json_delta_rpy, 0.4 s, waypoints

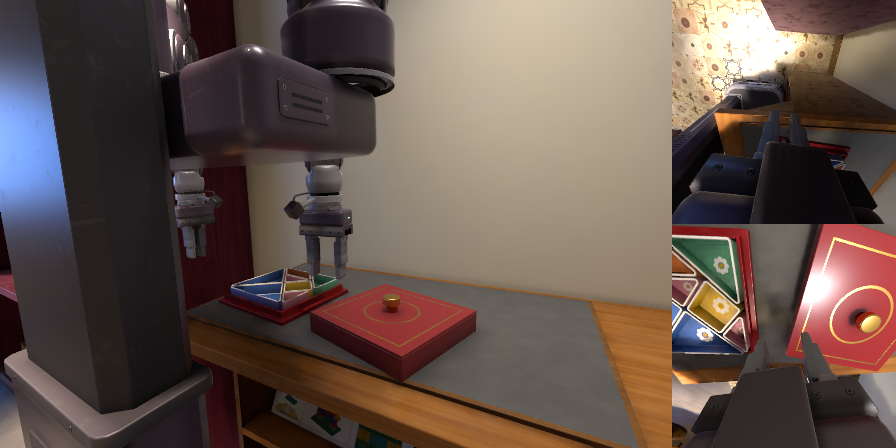R 237 -37 112, 0 1 -100, 11 -99 -1, 48. L 213 357 116, 0 0 -100, 99 -10 0, 16. Base. Camera -289 -400 300, 83 53 -15, 54 -84 -4

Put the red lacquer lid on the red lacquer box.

{"right": {"position": {"x": 11.5, "y": -131.9, "z": -7.7}, "rotation": {"roll": -0.7, "pitch": -0.2, "yaw": 22.0}, "grip": 0.55}, "left": {"position": {"x": 0.4, "y": -0.2, "z": 0.1}}, "base": {"forward": -0.2, "left": -0.1, "turn_left": 0.0}}
